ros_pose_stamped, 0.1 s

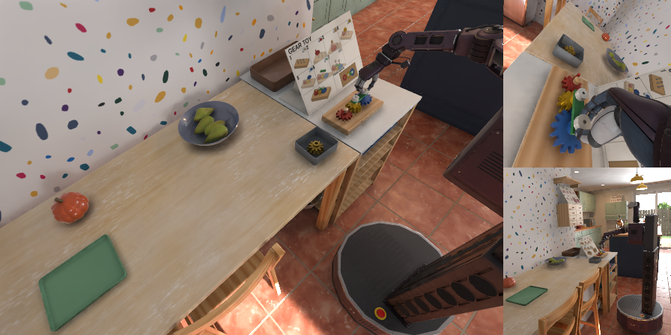R 574 -223 99, 0 -1 -100, 33 94 -1, 20, tips 13 24 104, 20 56 105, 5 56 104, -8 34 53, -18 33 48. Base. Camera 54 601 809, 54 -24 -81, -54 -83 -11
pose: {position: {x: 0.5744, y: -0.2227, z: 0.0990}, orientation: {x: 0.169, y: 0.986, z: -0.007, w: 0.000}}
gripper: {position: 0.0195}
thumb: {thumb_x: 0.0129, thumb_y: 0.0238, thumb_z: 0.1039}
index: {index_x: 0.0199, index_y: 0.0561, index_z: 0.1047}
middle: {middle_x: 0.0051, middle_y: 0.0558, middle_z: 0.1043}
ring: {ring_x: -0.0079, ring_y: 0.0340, ring_z: 0.0532}
little: {little_x: -0.0176, little_y: 0.0327, little_z: 0.0482}
base: {forward: 0.0000, left: 0.0000, turn_left: 0.000}

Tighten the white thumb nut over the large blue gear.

pose: {position: {x: 0.5740, y: -0.2233, z: 0.0992}, orientation: {x: 0.358, y: 0.934, z: -0.002, w: 0.000}}
gripper: {position: 0.0038}
thumb: {thumb_x: 0.0149, thumb_y: 0.0468, thumb_z: 0.0949}
index: {index_x: 0.0179, index_y: 0.0432, index_z: 0.1011}
middle: {middle_x: 0.0043, middle_y: 0.0444, middle_z: 0.0997}
ring: {ring_x: -0.0089, ring_y: 0.0340, ring_z: 0.0512}
little: {little_x: -0.0166, little_y: 0.0327, little_z: 0.0462}
base: {forward: 0.0000, left: -0.0002, turn_left: 0.000}
